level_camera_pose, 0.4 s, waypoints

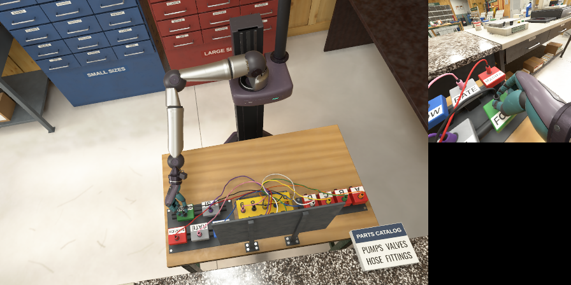R -294 1309 410, 44 74 -51, -74 -3 -67, 3, tips 16 34 125, 16 59 126, 7 45 63, -10 43 56, -21 41 51. Base. Camera 1408, -10 86 50, 99 12 0
R427827353544574449426497433003t500500500i500500500m500500500r500500500l500500500 B500500500

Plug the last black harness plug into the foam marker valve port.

R427830353544574449426497433000t502532486i506468485l500501500
